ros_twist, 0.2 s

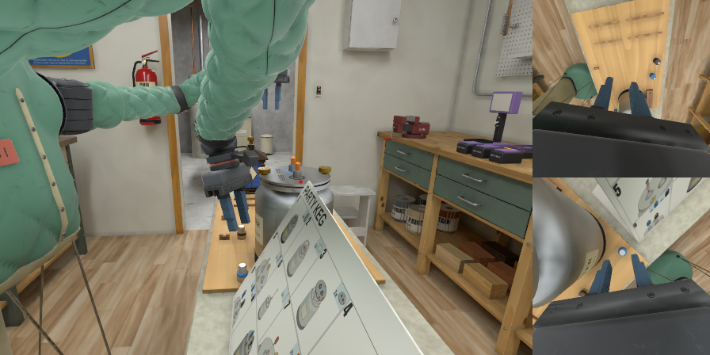R 527 104 916, 23 -13 -96, -47 -88 1, 36. L 592 525 1144, -1 0 -100, 97 -26 0, 30. Base. Camera 598 -498 1189, -2 96 -27, 100 2 1

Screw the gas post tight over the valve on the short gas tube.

right_twist: {linear: {x: -0.023, y: -0.007, z: -0.152}, angular: {x: 0.00, y: 0.03, z: 1.33}}
right_gripper: {position: 0.040}
left_twist: {linear: {x: 0.000, y: 0.000, z: 0.000}, angular: {x: 0.00, y: 0.00, z: 0.00}}
left_gripper: {position: 0.030}
cmd_vel: {linear: {x: 0.000, y: 0.000}, angular: {z: 0.00}}
